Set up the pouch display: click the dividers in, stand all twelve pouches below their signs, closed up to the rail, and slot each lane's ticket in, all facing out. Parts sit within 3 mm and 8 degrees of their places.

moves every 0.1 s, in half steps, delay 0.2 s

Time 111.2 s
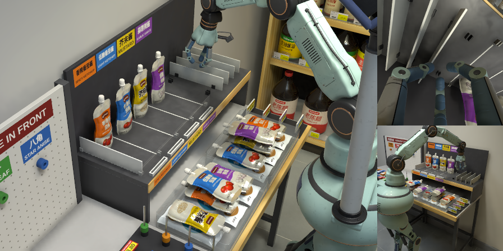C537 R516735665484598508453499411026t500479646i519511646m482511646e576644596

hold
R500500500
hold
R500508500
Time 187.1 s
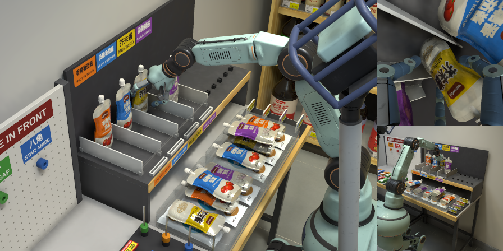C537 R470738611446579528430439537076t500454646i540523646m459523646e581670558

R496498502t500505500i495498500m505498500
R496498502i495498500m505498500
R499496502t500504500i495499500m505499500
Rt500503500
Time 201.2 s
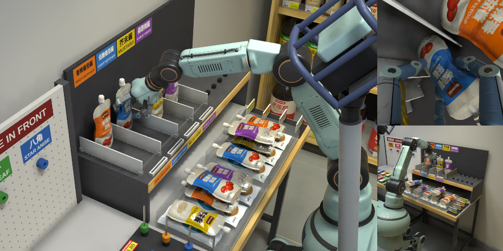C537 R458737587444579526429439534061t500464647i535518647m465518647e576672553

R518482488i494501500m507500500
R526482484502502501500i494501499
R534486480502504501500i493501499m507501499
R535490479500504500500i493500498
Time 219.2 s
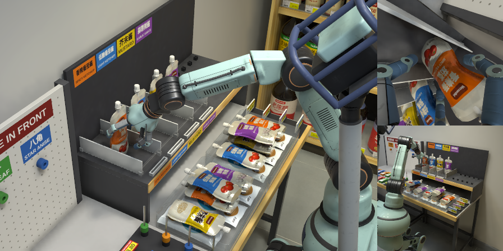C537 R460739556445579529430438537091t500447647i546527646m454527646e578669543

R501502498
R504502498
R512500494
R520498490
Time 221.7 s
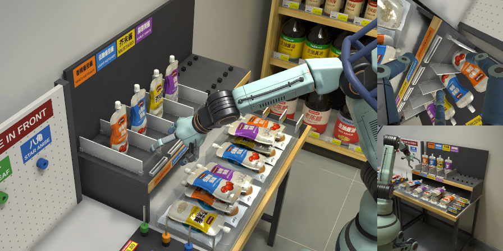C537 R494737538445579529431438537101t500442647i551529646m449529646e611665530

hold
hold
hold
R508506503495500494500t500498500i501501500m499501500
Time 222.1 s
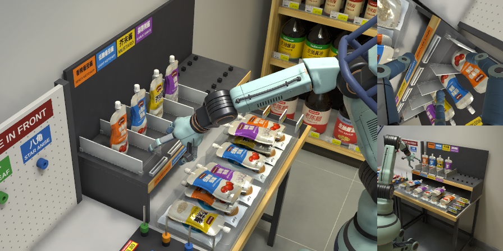C537 R493737538445579529430438537101t500442647i551529646m449529646e610665530

R516512504491502486500
R527520510483502476500t500499500
R536528511477502466500
R547534514470502459500
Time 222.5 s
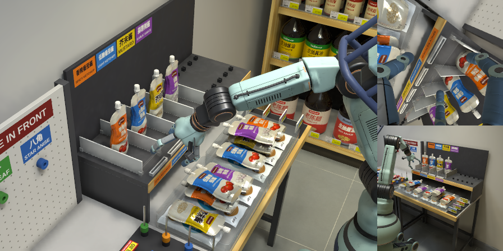C537 R496739539452584525426446540103t500440647i551530646m449530646e610665530

R553540516465502453500
R554544517463502449500
R554544517463502449500
R557544517463502449500
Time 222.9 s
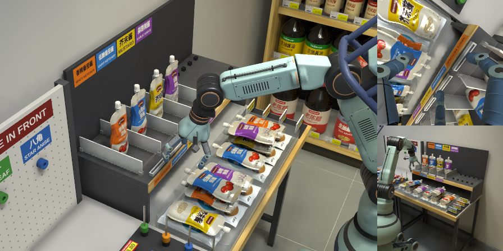C537 R507747541481598505415481549103t500440647i551530646m449530646e605668533

R557546517463502449500
R553544516466502451500
R548542515470502456500
R541536512475502462500
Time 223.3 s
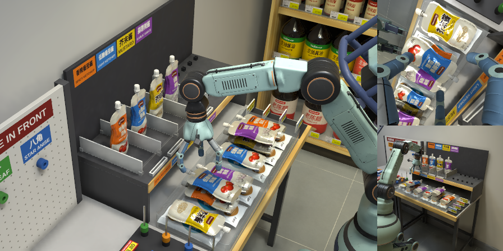C537 R520756544517596479417526549103t500440647i551530646m449530646e593677540

R532528511479502470500
R523520506485502479500
R516512504491500486500
R508506503
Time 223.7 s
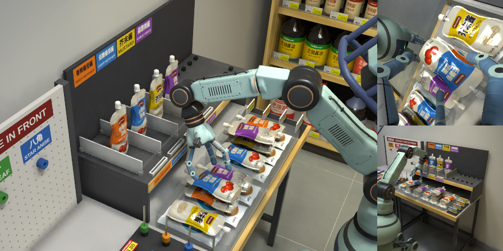C537 R529763546540584462428554543103t500440647i551530646m449530646e584687546

R502502501
hold
hold
R500520497500500497500
R500538497501502496500
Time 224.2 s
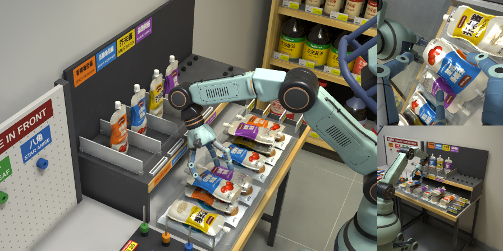C537 R530764546544581460430558542103t500440647i551530646m449530646e582690548

R498548496502502494500
R500548497502500497500
R500544497
R500538500
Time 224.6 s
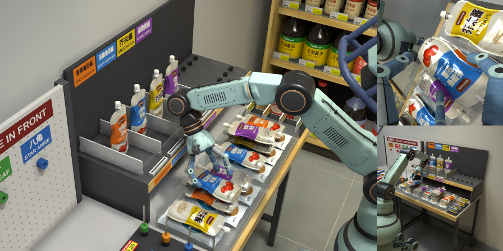C537 R530769546545580460432560542103t500440647i551530646m449530646e580693548

R500534500
R500528500t500502500i498499500m502499500
R500516500t500506500i493496500m507496500
R499506502t500505500i496497500m504497500
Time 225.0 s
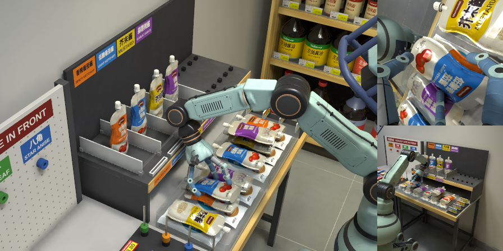C537 R530779545546580461433560543103t500440647i551530646m449530646e578696548

R499502502i496497500m504497500
R499502502i497498500m502499500
R497502500t500502500
R496502502t500503500i496498500m504498500
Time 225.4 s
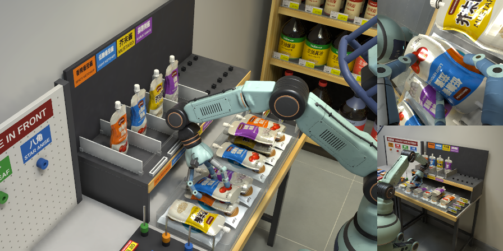C537 R530781545546580461432560543093t500445647i547527646m453527646e577697549

Rt500504500
R499502502t500504500i495497500m505497500
R497502500t500505500m504498500
R496502502t500510500i496497500m505498500
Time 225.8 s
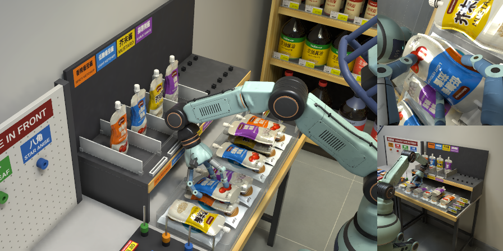C537 R529782546546580461432560543086t500447647i543525646m456525646e577698549

R496502502t500505500i496498500m505498500
R498504503t500510500i496498500
Rt500505500i496498500m504498500
R497504500t500511500i496498500m504498500
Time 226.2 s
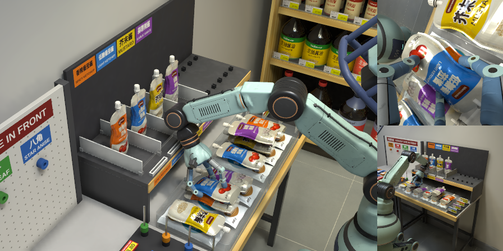C537 R529782546546580461433560543077t500452647i539522646m460523646e576699549

R496504502t500505499i496498500m505498500
Rt500500499i495498500m510496500
R496504502t500503499i498499500m503500500
Rt500508499i494498499m505498499
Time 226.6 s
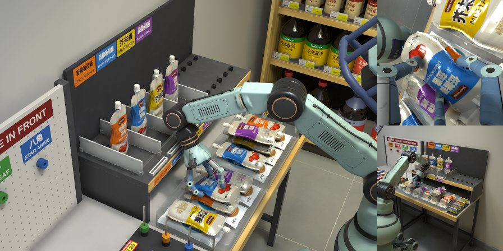C537 R528782546546579461433560543071t500456647i537520646m461521646e576699549

R497498500
R499492502
R500486500m504499499
R501482498t500507499i495498499m505498499
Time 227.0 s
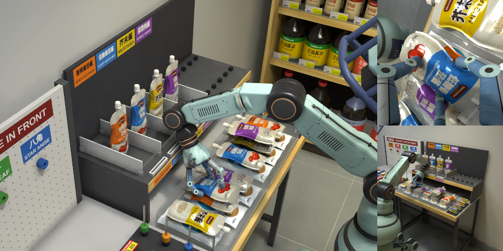C537 R528782547546579461433560543067t500455647i535519646m464519646e575700549

R502474497t500507499
R505466496i494497499m506498499
R508462496t500504500m506497499
R509464494t500503500i494497499m506497499
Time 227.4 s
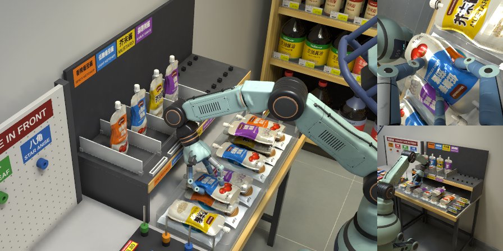C537 R528779546546580461433560543062t500462646i533519646m465520646e577698549

R505478496t500502501i496499500m503498500
Rt500509501i491496501m510495501
Rt500500501i498500500m502499500
R500500500t500504499i492496498m508496498
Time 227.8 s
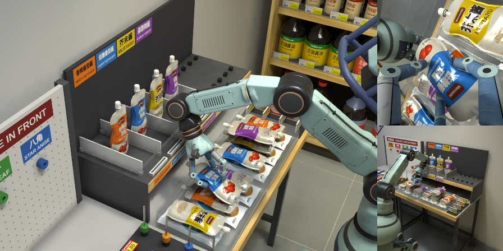C537 R530772545546580461432560543057t500466646i532517646m466519646e579694548

Rt500501500i496498499m503498499
Rt500506499i491496498m508495498
Rt500505499i491496498m509495498
R498498499
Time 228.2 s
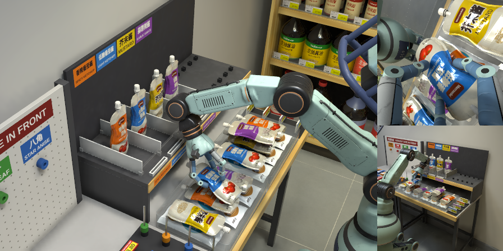C537 R530772545546580461432560543052t500470646i530517647m467518647e579694548

Rt500499500i497499499m502500499
Rt500502500i493497498m506498499
Rt500499501i497499499m503500500
Rt500502500i492496498m508496499
